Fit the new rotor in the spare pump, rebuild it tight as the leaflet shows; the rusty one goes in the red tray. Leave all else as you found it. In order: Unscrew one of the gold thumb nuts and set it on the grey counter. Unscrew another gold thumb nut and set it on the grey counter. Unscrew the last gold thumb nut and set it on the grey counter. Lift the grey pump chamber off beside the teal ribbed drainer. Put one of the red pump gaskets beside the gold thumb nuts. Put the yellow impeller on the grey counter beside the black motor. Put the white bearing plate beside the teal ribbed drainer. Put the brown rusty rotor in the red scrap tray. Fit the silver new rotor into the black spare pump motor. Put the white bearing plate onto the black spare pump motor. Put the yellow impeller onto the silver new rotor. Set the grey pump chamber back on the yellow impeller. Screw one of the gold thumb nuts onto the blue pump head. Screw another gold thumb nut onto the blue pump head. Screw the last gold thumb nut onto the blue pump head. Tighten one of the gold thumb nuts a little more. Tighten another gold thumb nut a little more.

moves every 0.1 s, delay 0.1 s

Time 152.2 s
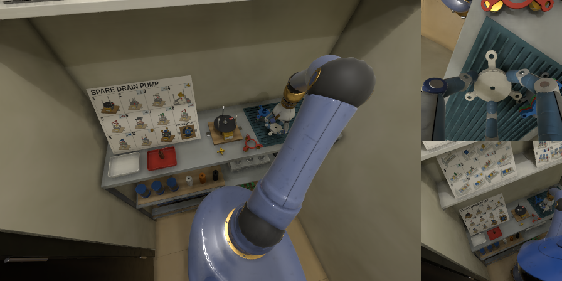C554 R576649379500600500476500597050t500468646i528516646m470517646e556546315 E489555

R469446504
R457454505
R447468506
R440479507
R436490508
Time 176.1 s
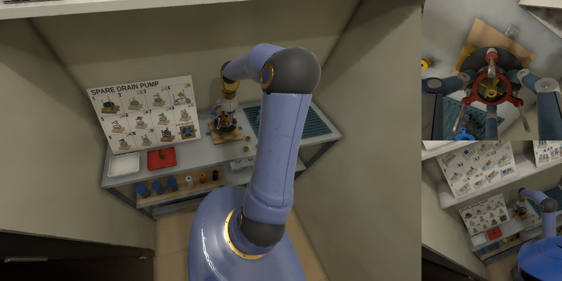C554 R515646385500600500475500597056t500463647i531518647m469518646e533543318 E489555

R500502500
Rm499501500
hold
R500500500
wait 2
R500489499t500497500i503502500m497502500
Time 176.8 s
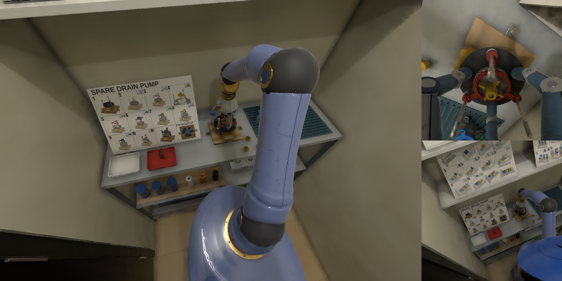C554 R515647385500600500475500597069t500457646i537521647m463521646e533544318 E489555

R500478499
R500470500
R500469501
R500468501
R503469501
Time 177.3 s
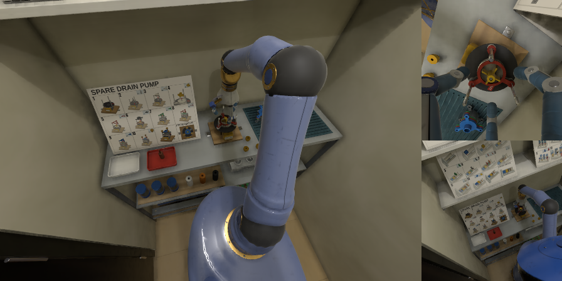C554 R515634385500600500475500597075t500454646i539523647m461523646e533541314 E489555

R514476505499496500500
R528485512499493500500
R542492518500490500500
R551496522500488500500
R555499523500488500500
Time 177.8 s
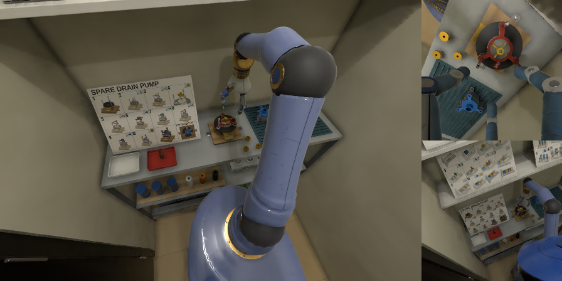C554 R528625391499600500465500594075t500454646i539523647m461523646e537541313 E489555

R557501524500488500500
R556505524501488500500
R554510523501487499500
R550521521501486499500
R544531519500485499500
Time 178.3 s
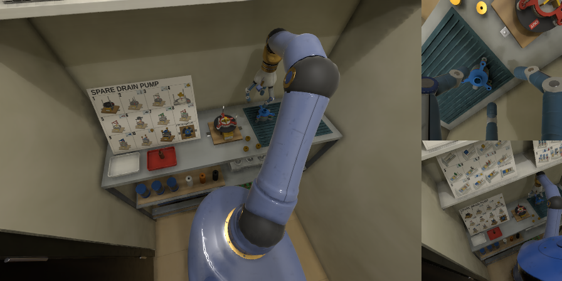C554 R557627404499600500444500583075t500454646i539523647m461523646e548550324 E489555

R531540513501486499500
R517543508501488499500
R506534502501493499500
R501521501
R499509500
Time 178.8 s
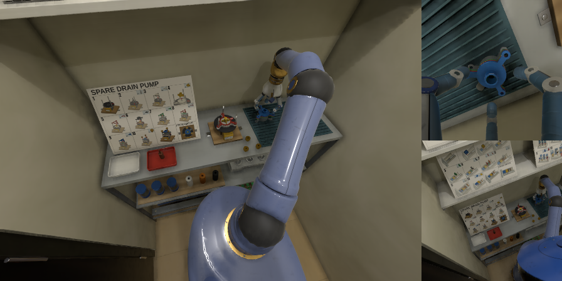C554 R568646409500600500429500571075t500454646i539523647m461523646e556562332 E489555

hold
R499500500
hold
R500501500
R500509500500501500500
R500517500
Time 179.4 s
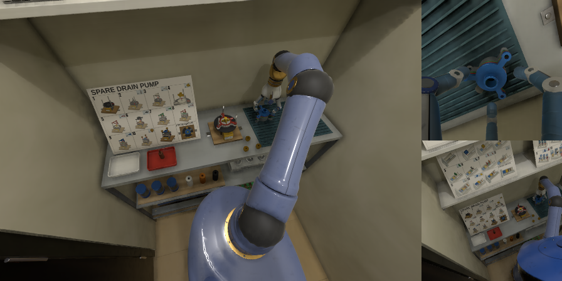C554 R568647409500600500429500571075t500454646i539523647m461523646e556562332 E489555

R500523500500501500500e506509505
R500523500
R500522500
R500519500
R500512500
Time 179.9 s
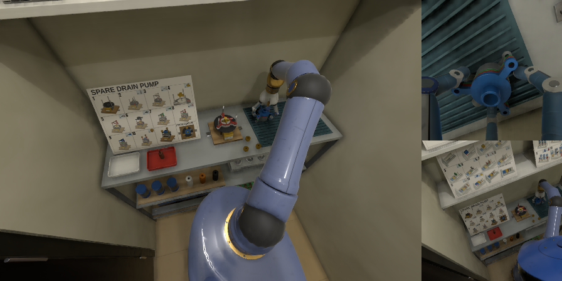C554 R568658409500600500430500572075t500454646i539523647m461523646e558566334 E489555

hold
hold
hold
Rt500505500i495497500m505497500
Rt500511500i490494500m509494500
Rt500512500i490494500m510494500
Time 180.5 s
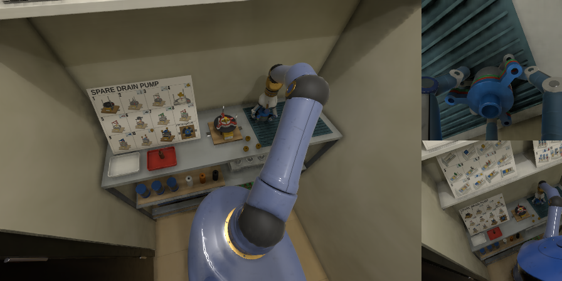C554 R568661409500600500430500572074t500455646i539523647m461523646e559567335 E489555

Rt500508500
Rt500505499i494496498m506496498
Rt500510497i487492496m513492496
Rt500516495i479488492m521488492
Rt500516495
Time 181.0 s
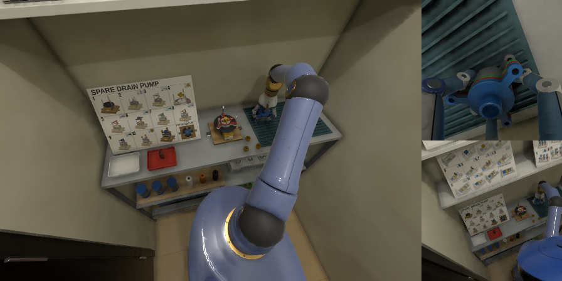C554 R568661409500600500430500572054t500465646i530517646m469517646e559567335 E489555

R500498500
R500494500
R499483500
R499468499
R495454498
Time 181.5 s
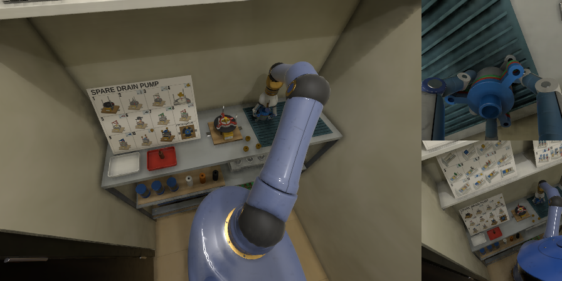C554 R568658409500600500430500572052t500466646i529517646m470517646e558566334 E489555

R490446495
R481445492
R471449488499499501500
R461459484
R453472480
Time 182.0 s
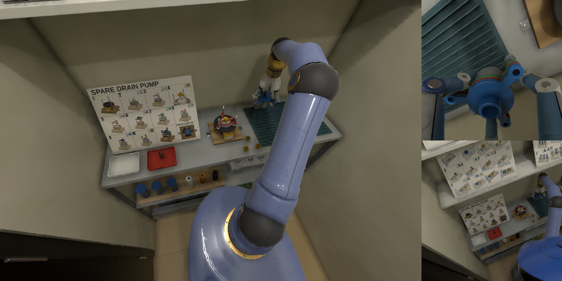C554 R560632405500600501430499571052t500466646i529517646m470517646e553554326 E489555

R446482477
R443492476
R442498475500499500500
R443502476
R449504478499499501500
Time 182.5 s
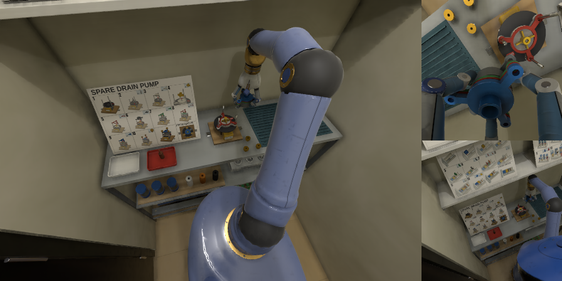C554 R533624393500600501429500571052t500466646i529517646m470517646e541542315 E489555

R458507482
R473508488
R488507494i481488492m520490492
R497504499
hold
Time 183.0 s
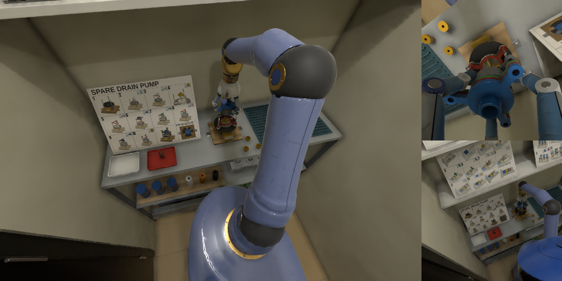C554 R515627385500600500429500570052t500466646i529517646m470517646e535539311 E489555

hold
R501500500
hold
hold
hold
R501500500500498500500
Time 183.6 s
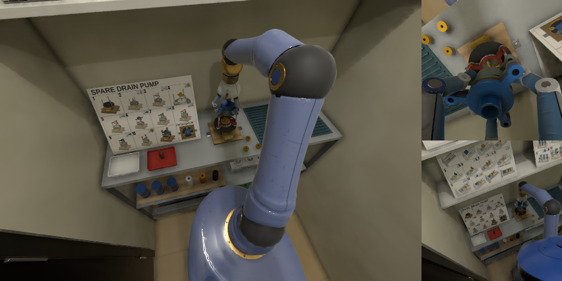C554 R515628385499600500429500570052t500466646i529517646m470517646e535540312 E489555

R501501499500497500500
R501503499
R501505499
R500506500
R500506500
